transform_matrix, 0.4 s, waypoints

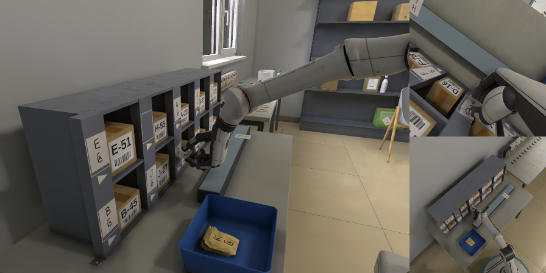R 787 -75 114, 92 13 -38, -35 -21 -91, 16, tips 22 48 177, 34 85 178, 8 85 178, -15 57 94, -30 55 84. Base. Camera 326 580 485, 48 -80 -36, -85 -52 1
matrix: 0.199 -0.349 0.916 0.787 -0.968 -0.215 0.129 -0.075 0.151 -0.912 -0.381 0.114; gripper: 0.016; thumb: 0.022 0.048 0.177; index: 0.034 0.085 0.178; middle: 0.008 0.085 0.178; ring: -0.015 0.057 0.094; little: -0.030 0.055 0.084
base: 0.000 0.000 0.000

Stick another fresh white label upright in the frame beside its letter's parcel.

matrix: 0.196 -0.382 0.903 0.785 -0.968 -0.221 0.117 -0.077 0.155 -0.897 -0.413 0.113; gripper: 0.012; thumb: 0.022 0.050 0.176; index: 0.034 0.083 0.178; middle: 0.008 0.084 0.177; ring: -0.015 0.058 0.093; little: -0.030 0.055 0.083
